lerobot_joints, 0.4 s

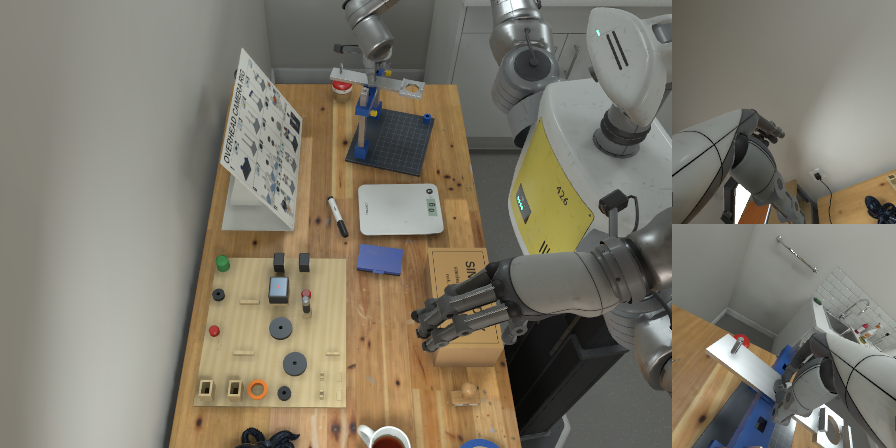R joints 85 117 -117 113 -115 80 -50, 281 -654 221, -2 1 -100, -38 -93 0, 6, tips 17 35 123, 18 66 123, 7 48 68, -11 47 60. L joints 64 108 2 132 -86 86 -123, 384 287 659, 49 3 -87, -87 -1 -49, 104, tips 9 10 133, 25 -112 135, 6 -113 135, -11 -113 131. Torso joints 921. Base. Camera 571 541 1229, -9 -58 -81, -99 16 0
{"right_j1.pos": 84.8, "right_j2.pos": 117.1, "right_j3.pos": -116.8, "right_j4.pos": 113.4, "right_j5.pos": -115.3, "right_j6.pos": 79.6, "right_j7.pos": -49.6, "right_grip.pos": 6, "right_thumb_x.pos": 17.1, "right_thumb_y.pos": 35.4, "right_thumb_z.pos": 122.6, "right_index_x.pos": 18.5, "right_index_y.pos": 66.5, "right_index_z.pos": 123.5, "right_middle_x.pos": 7.0, "right_middle_y.pos": 48.2, "right_middle_z.pos": 68.1, "right_ring_x.pos": -10.8, "right_ring_y.pos": 46.9, "right_ring_z.pos": 60.4, "left_j1.pos": 64.4, "left_j2.pos": 107.9, "left_j3.pos": 1.6, "left_j4.pos": 132.3, "left_j5.pos": -86.3, "left_j6.pos": 85.6, "left_j7.pos": -122.6, "left_grip.pos": 100, "left_thumb_x.pos": 8.8, "left_thumb_y.pos": 10.0, "left_thumb_z.pos": 133.1, "left_index_x.pos": 24.9, "left_index_y.pos": -112.4, "left_index_z.pos": 134.8, "left_middle_x.pos": 6.5, "left_middle_y.pos": -112.6, "left_middle_z.pos": 135.3, "left_ring_x.pos": -11.3, "left_ring_y.pos": -113.2, "left_ring_z.pos": 131.3, "t1.pos": 921.1, "forward.pos": 0.0, "left.pos": 0.0, "turn_left.pos": 0.0}

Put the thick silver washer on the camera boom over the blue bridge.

{"right_j1.pos": 84.8, "right_j2.pos": 117.1, "right_j3.pos": -116.8, "right_j4.pos": 113.4, "right_j5.pos": -115.2, "right_j6.pos": 79.6, "right_j7.pos": -49.6, "right_grip.pos": 7, "right_thumb_x.pos": 17.1, "right_thumb_y.pos": 34.4, "right_thumb_z.pos": 122.7, "right_index_x.pos": 18.5, "right_index_y.pos": 67.5, "right_index_z.pos": 123.5, "right_middle_x.pos": 7.0, "right_middle_y.pos": 48.2, "right_middle_z.pos": 68.3, "right_ring_x.pos": -10.7, "right_ring_y.pos": 46.9, "right_ring_z.pos": 60.3, "left_j1.pos": 64.4, "left_j2.pos": 107.9, "left_j3.pos": 1.6, "left_j4.pos": 132.3, "left_j5.pos": -86.3, "left_j6.pos": 85.6, "left_j7.pos": -122.6, "left_grip.pos": 100, "left_thumb_x.pos": 8.8, "left_thumb_y.pos": 10.0, "left_thumb_z.pos": 133.1, "left_index_x.pos": 24.9, "left_index_y.pos": -112.4, "left_index_z.pos": 134.9, "left_middle_x.pos": 6.5, "left_middle_y.pos": -112.6, "left_middle_z.pos": 135.3, "left_ring_x.pos": -11.3, "left_ring_y.pos": -113.2, "left_ring_z.pos": 131.3, "t1.pos": 921.2, "forward.pos": 0.0, "left.pos": 0.0, "turn_left.pos": 0.0}
